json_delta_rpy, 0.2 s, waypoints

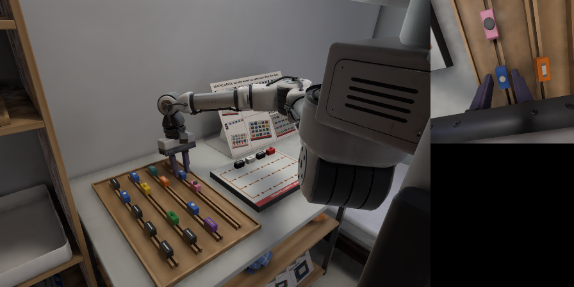R 748 -33 41, -20 0 -98, -1 100 0, 32. Base. Camera 96 345 522, 70 -56 -45, -61 -79 2

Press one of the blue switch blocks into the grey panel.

{"arm": {"position": {"x": -0.2, "y": 0.4, "z": -3.0}}, "base": {"forward": -0.2, "left": -0.2, "turn_left": 0.0}}
